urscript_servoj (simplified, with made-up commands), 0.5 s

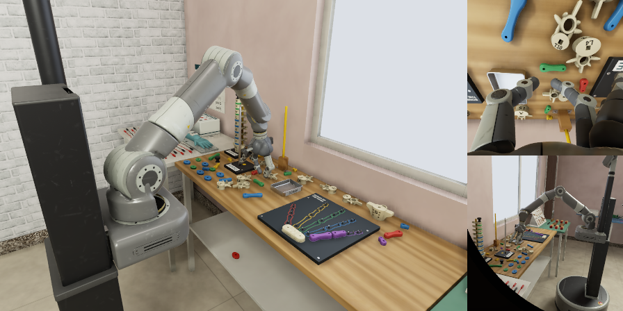R joints -12 49 16 82 -33 51 -66, 693 251 72, 15 3 -99, 3 100 3, 22, tips 0 -24 176, 30 125 157, 0 21 178, -30 125 157. Torso joints 709. Base. Camera -127 -684 644, 53 76 -37, 82 -58 0
servoj([-0.2107, 0.8511, 0.2739, 1.4305, -0.5763, 0.8844, -1.1542])
rq_move(219)
set_thumb([0.000, -0.024, 0.176])
set_index([0.030, 0.125, 0.157])
set_middle([0.000, 0.021, 0.178])
set_ring([-0.030, 0.125, 0.157])
set_torso([0.709])
set_base([0.000, 0.000, 0.0000])

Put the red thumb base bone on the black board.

servoj([-0.3625, 1.0882, 0.2790, 1.0165, -0.6473, 1.0419, -1.2711])
rq_move(218)
set_index([0.030, 0.125, 0.156])
set_ring([-0.030, 0.125, 0.156])
set_base([0.000, 0.000, 0.0001])
